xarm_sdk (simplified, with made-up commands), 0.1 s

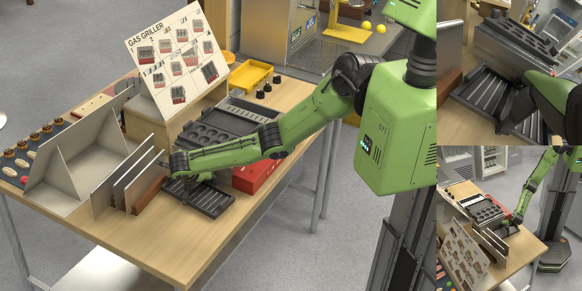R 370 -523 841, 8 -5 -100, -81 -58 -4, 96, tips 15 -2 125, 21 116 117, 4 116 118, -13 116 116. Base. Camera 711 733 2008, -25 -76 -60, -95 32 0
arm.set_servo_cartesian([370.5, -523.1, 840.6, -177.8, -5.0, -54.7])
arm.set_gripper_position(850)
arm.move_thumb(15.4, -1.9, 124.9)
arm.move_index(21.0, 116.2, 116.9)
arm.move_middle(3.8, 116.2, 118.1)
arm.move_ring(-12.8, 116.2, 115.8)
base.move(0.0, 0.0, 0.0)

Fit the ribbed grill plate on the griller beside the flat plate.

arm.set_servo_cartesian([371.3, -522.5, 860.4, -179.0, -4.1, -53.9])
arm.set_gripper_position(784)
arm.move_thumb(15.9, 33.6, 124.5)
arm.move_index(20.9, 97.0, 123.0)
arm.move_middle(3.8, 106.1, 120.1)
arm.move_ring(-12.8, 112.3, 117.3)
